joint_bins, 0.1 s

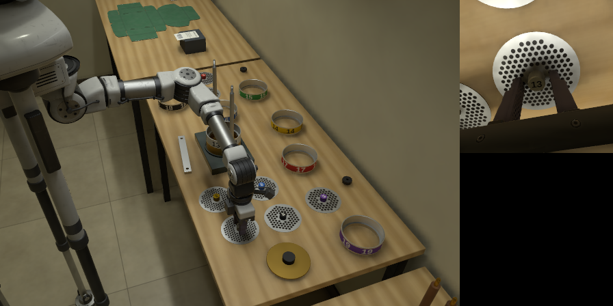R joints 11 85 104 95 95 77 -86, 513 -446 17, -1 0 -100, -36 -93 0, 36. Torso joints 665. Base. Camera -66 -1079 1034, 49 58 -65, 76 -65 0

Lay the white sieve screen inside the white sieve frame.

128 128 128 128 128 128 128 0 128 128 128 128
